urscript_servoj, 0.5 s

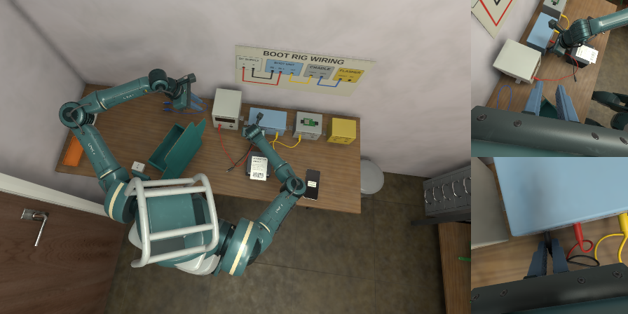R joints 69 21 -85 77 -124 69 46, 582 -66 46, 36 8 -93, 25 -97 1, 11. L joints 126 53 -109 103 -57 63 -18, 481 153 357, 24 -50 -83, -90 -43 0, 24. Torso joints 457. Base. Camera 39 -193 1322, 29 12 -95, 40 -92 0
servoj([1.2100, 0.3578, -1.4773, 1.3399, -2.1666, 1.1979, 0.7948]) # right
rq_move(230) # right
servoj([2.1916, 0.9230, -1.8971, 1.7989, -1.0027, 1.1056, -0.3213]) # left
rq_move(200) # left
set_torso([0.457])
set_base([0.000, 0.000, 0.0000])

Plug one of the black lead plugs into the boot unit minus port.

servoj([1.2076, 0.3711, -1.4772, 1.3644, -2.1853, 1.1897, 0.8113]) # right
rq_move(255) # right
servoj([2.1928, 0.9241, -1.8967, 1.8005, -1.0027, 1.1060, -0.3203]) # left
set_base([0.000, 0.000, 0.0003])
